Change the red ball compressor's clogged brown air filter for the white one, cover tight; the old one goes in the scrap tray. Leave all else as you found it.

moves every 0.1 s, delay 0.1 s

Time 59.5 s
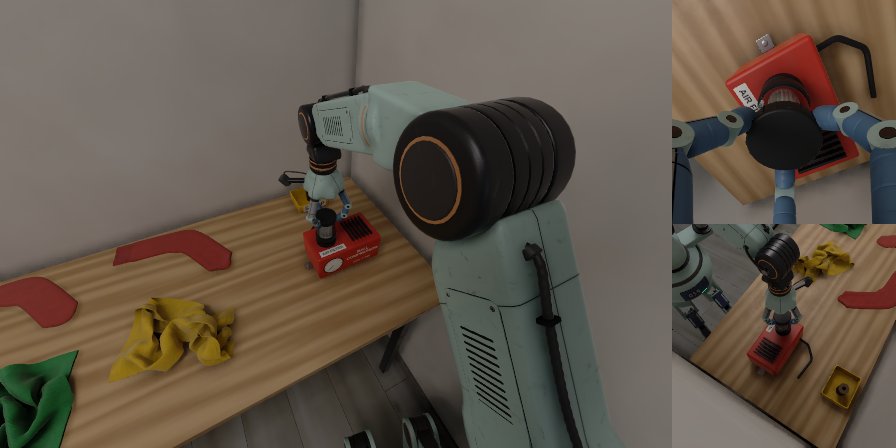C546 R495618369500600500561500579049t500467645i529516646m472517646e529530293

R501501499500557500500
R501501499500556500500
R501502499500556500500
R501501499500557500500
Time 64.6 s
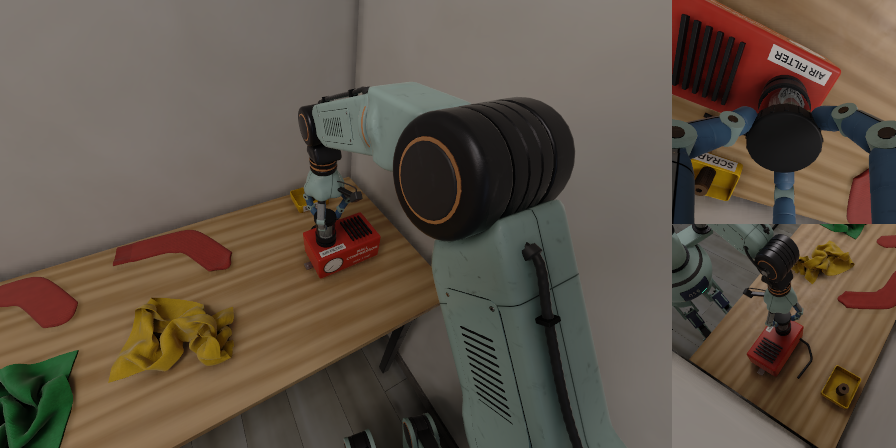C546 R495618369500600500406500465050t500468646i528516646m470518646e529531294

R500500500500541500500
R500500500500554500500
R500500500500559500500
R500500500500559500500
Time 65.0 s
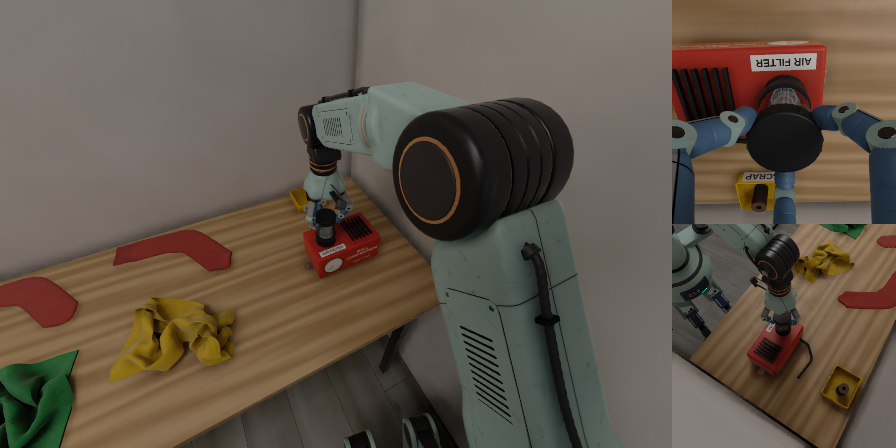C546 R495619369500600500402500521050t500468646i528516646m470518646e529531294

R500500501500560500500
R501500501500559500500
R501500500500560500500i462480476m538476476
R501500500501560500500
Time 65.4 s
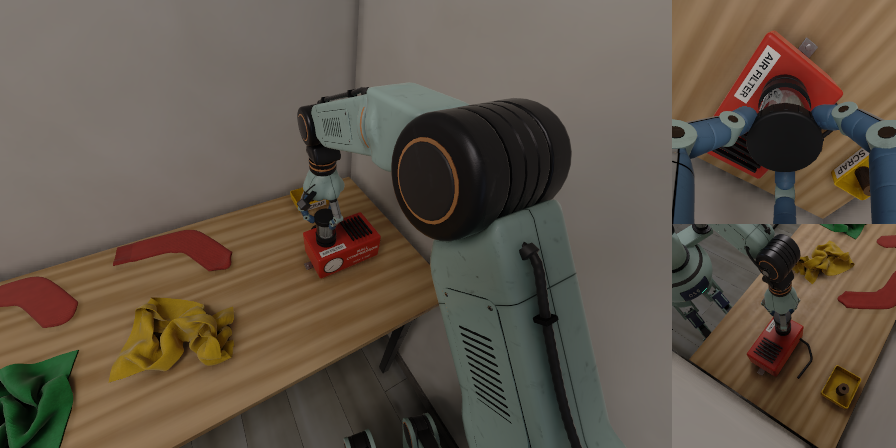C546 R495619369500600500454500589050t500468646i529516646m471518646e529531294

R502500500501558500500
R502500500500559501500
R502500500500560501500
R502500500500560500500
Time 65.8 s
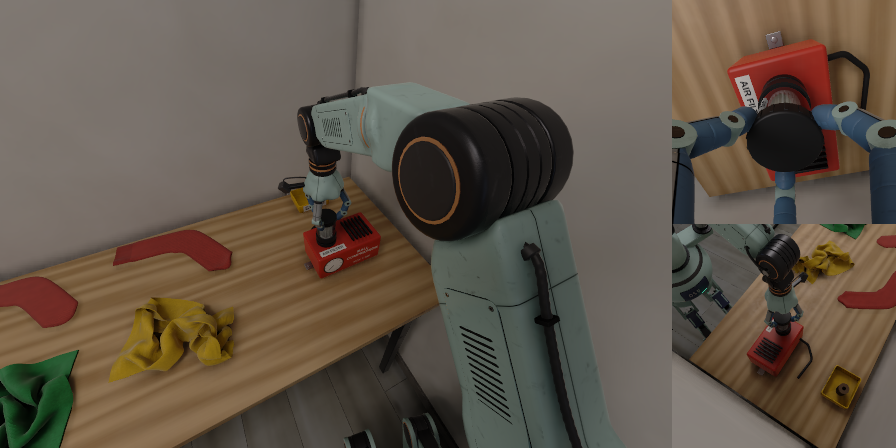C546 R494619369500600500541500591050t500468646i529516646m471518646e529531294

R502500500500559500500i461481476m537475477
R502500499500559500500
R502500499500559500500
R502500499500559500500
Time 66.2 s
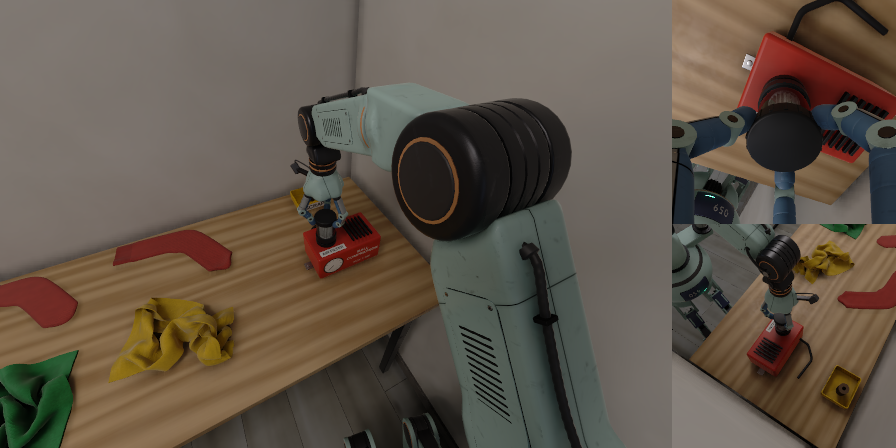C546 R494619369500600500597500526049t500468646i529515646m471518646e529531294

R502500498500559500500
R502500498500558500500
R502500498500548500500
R501500498500535500500t500524490i469486484m530481484
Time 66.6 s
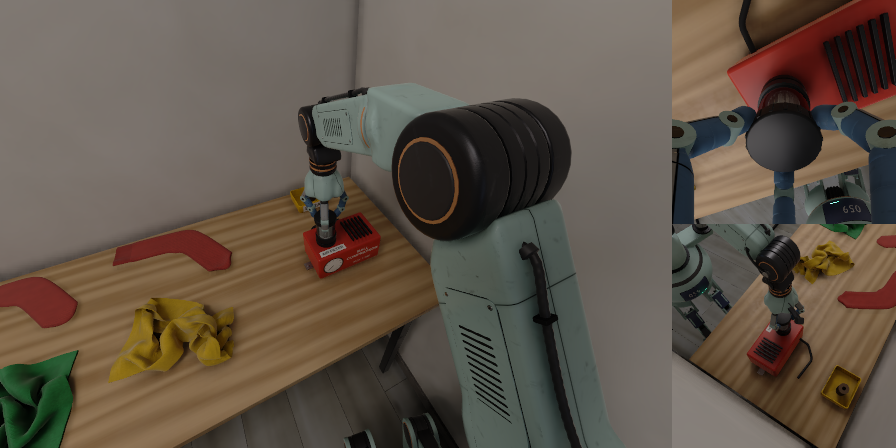C546 R495619369500600500582500442050t500468646i528515646m471517646e529531294

R501500498500518500500t500509498i489495497m511493497
Rt500499500i501500500m500501500
Rt500497500i503502500m498502500
Rt500496500i504503500m496503500
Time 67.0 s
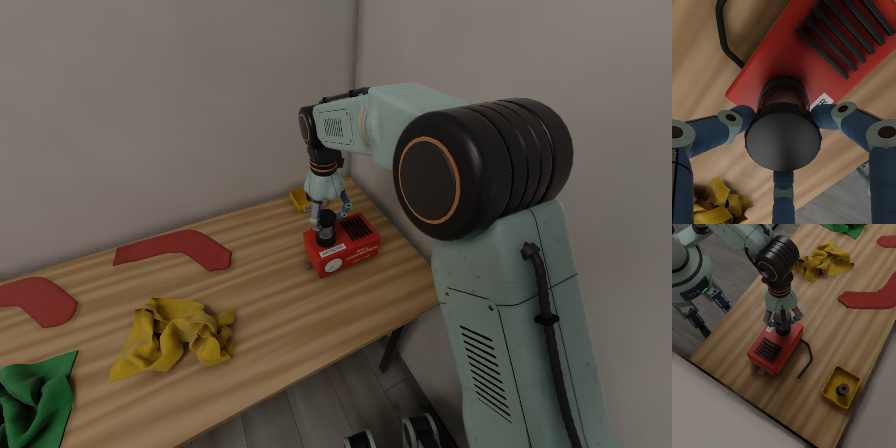C546 R495619369500600500559500419052t500465646i529515646m469517646e529531294

Rt500495500i506505500m495504500
R500500500500500500500t500495500i504504500m496502500
R500500500500498500500t500497500m498501500
R500500500500488500500t500499500
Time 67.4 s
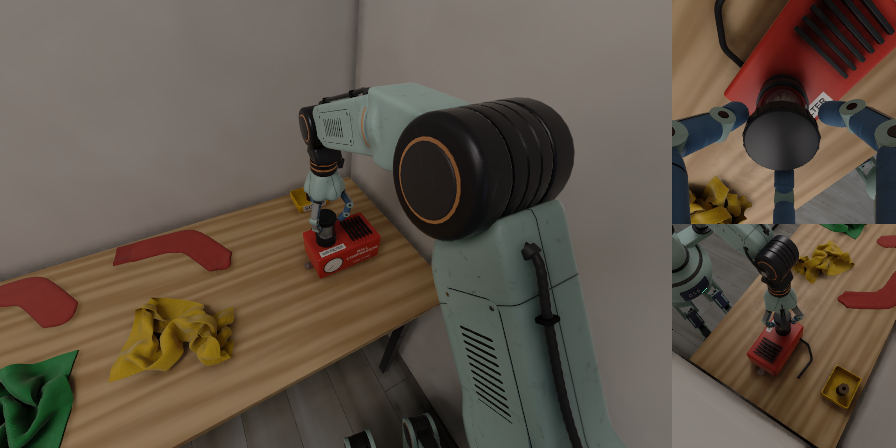C546 R495619369500600500559500419064t500460646i535520646m465520646e529531294

R500500500500474500500
R500500500500459500500
R500500500500447499500
R500500500500443499500
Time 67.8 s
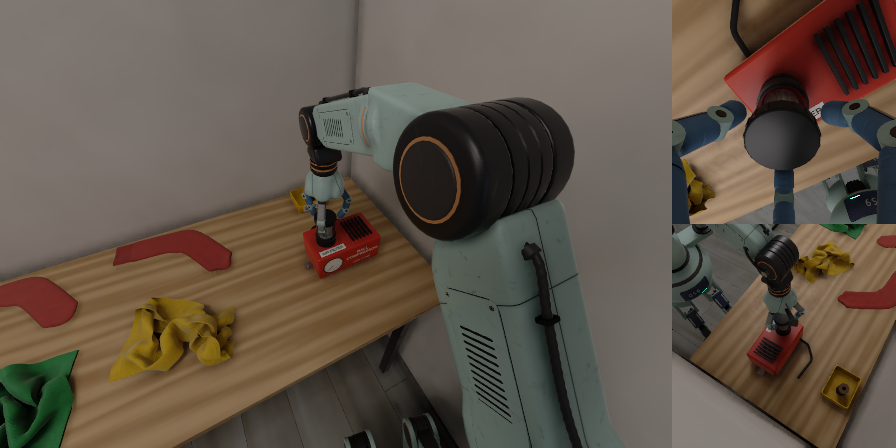C546 R495619369500600500585500447066t500459646i535521646m465521646e529531294

R500500500500441500500
R500500500500440500500
R500500500500441500500
R500500500500441500500
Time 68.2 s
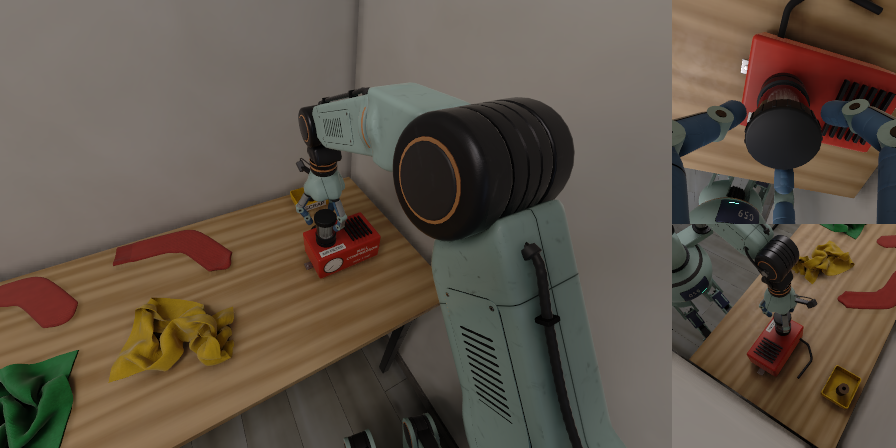C546 R495619369500600500595500531066t500459646i535521646m465521646e529531294

R500500500500441500500
R500500500500441499500
R500500500500441499500
R500500500499441500500
